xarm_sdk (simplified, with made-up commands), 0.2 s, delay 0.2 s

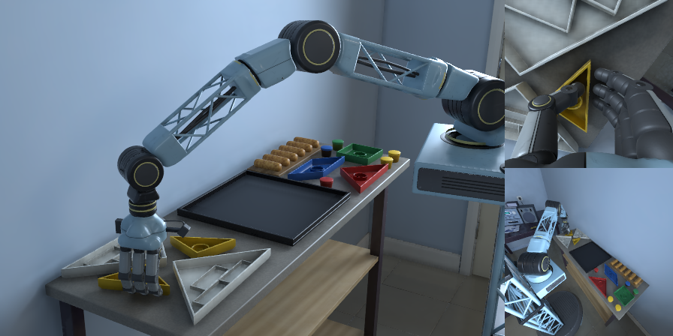R 695 599 32, 0 0 -100, -18 98 0, 14, tips 0 -20 176, 30 18 178, 0 18 178, -30 18 178. Camera -6 1749 805, 34 -87 -35, -93 -36 0
arm.set_servo_cartesian([695.2, 599.1, 31.6, -179.8, -0.2, -169.9])
arm.set_gripper_position(79)
arm.move_thumb(0.0, -19.6, 175.8)
arm.move_index(30.3, 17.9, 178.1)
arm.move_middle(0.0, 17.9, 178.1)
arm.move_ring(-30.3, 17.9, 178.1)

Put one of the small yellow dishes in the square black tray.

arm.set_servo_cartesian([694.6, 599.0, 31.1, -179.8, -0.2, -169.8])
arm.set_gripper_position(27)
arm.move_thumb(0.0, -14.6, 175.8)
arm.move_index(30.3, 12.9, 178.0)
arm.move_middle(0.0, 12.9, 178.0)
arm.move_ring(-30.3, 12.9, 178.0)
